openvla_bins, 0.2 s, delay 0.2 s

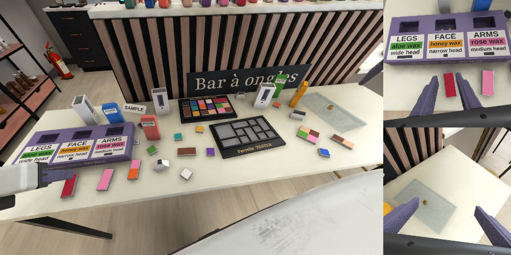R 618 -119 441, 43 20 88, 72 52 -47, 128. L -357 132 382, -13 24 96, 96 -19 18, 41. Base. Camera 430, 0 -67 -74

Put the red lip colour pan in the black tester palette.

128 128 128 128 128 128 255 129 131 131 128 128 128 81 128 128 128
